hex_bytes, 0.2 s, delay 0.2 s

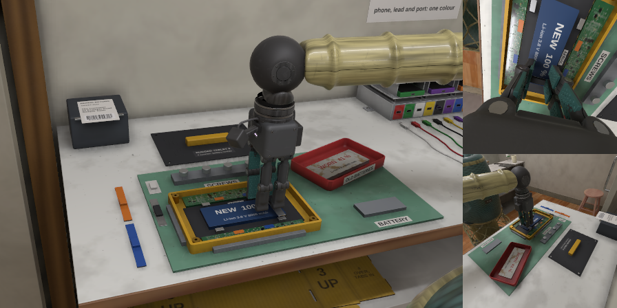R 81 467 730, -1 100 -1, -34 0 94, 28. Camera 513, 2 47 88, 100 -5 0

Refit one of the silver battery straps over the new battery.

7FE806806800800800CC2
